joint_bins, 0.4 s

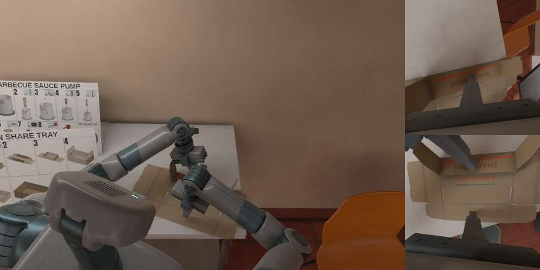R joints 51 18 -70 114 -127 100 90, 485 14 39, 7 14 -99, -12 -98 -15, 0. L joints 47 13 -42 78 -116 97 47, 632 21 26, -15 -42 -90, 10 -91 41, 0. Torso joints 824. Camera -116 -219 1165, 64 21 -74, 36 -93 5

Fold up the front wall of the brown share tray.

146 118 94 115 153 127 165 0 128 128 128 128 128 128 128 0 127
